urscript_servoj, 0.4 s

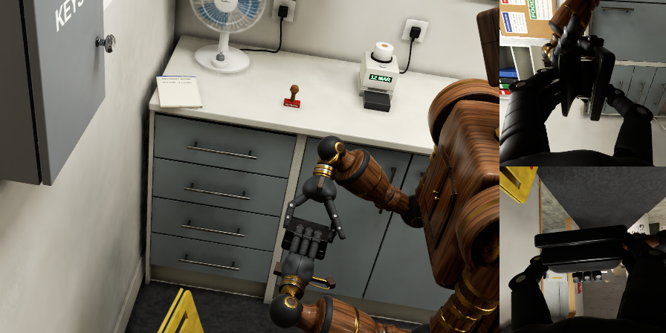R joints -1 5 127 60 -101 -143, 423 -64 894, 14 80 -58, -99 17 0, 97, tips 0 -58 146, 23 62 147, 0 57 147, -23 89 140. L joints 4 -2 97 -89 99 100, 430 -7 897, -16 -99 2, 3 -3 -100, 58, tips 0 40 144, 23 -36 146, 0 -35 146, -23 -35 146. Torso joints 697. Camera 584 1136 1949, 1 -81 -59, -99 -10 12
servoj([-0.0131, 0.0858, 2.2222, 1.0475, -1.7594, -2.4951]) # right
rq_move(59) # right
set_thumb([0.000, -0.058, 0.146]) # right
set_index([0.023, 0.062, 0.147]) # right
set_middle([0.000, 0.057, 0.147]) # right
set_ring([-0.023, 0.089, 0.140]) # right
servoj([0.0722, -0.0395, 1.7005, -1.5549, 1.7331, 1.7446]) # left
rq_move(137) # left
set_thumb([0.000, 0.040, 0.144]) # left
set_index([0.023, -0.036, 0.146]) # left
set_middle([0.000, -0.035, 0.146]) # left
set_ring([-0.023, -0.035, 0.146]) # left
set_torso([0.697])

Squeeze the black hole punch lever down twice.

servoj([-0.0119, 0.0822, 2.2242, 1.0451, -1.7633, -2.4946]) # right
rq_move(89) # right
set_thumb([0.000, -0.024, 0.145]) # right
set_index([0.023, 0.026, 0.147]) # right
set_middle([0.000, 0.023, 0.145]) # right
servoj([0.0852, -0.0250, 1.7626, -1.6147, 1.7520, 1.8133]) # left
rq_move(98) # left
set_thumb([0.000, 0.053, 0.144]) # left
set_index([0.023, -0.053, 0.146]) # left
set_middle([0.000, -0.052, 0.146]) # left
set_ring([-0.023, -0.052, 0.145]) # left
